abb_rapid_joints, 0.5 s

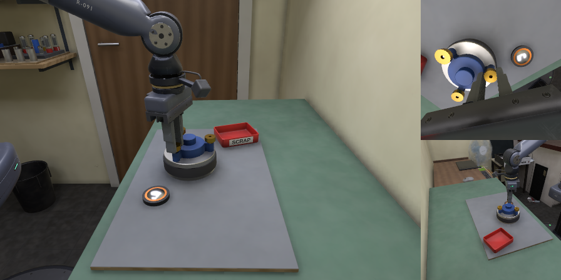R joints 12 43 74 0 62 -154, 566 -106 97, 1 0 -100, -62 -79 -1, 23. Torso joints 480. Camera 496 -612 365, 25 85 -46, 95 -30 -3
MoveAbsJ [12.0,43.3,73.7,0.3,62.5,-154.0], vmax, fine, tool0;
g_MoveTo 23.2;
Set_torso [479.6];

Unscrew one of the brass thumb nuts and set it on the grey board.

MoveAbsJ [12.1,43.1,73.8,0.2,62.6,-166.5], vmax, fine, tool0;
g_MoveTo 12.4;
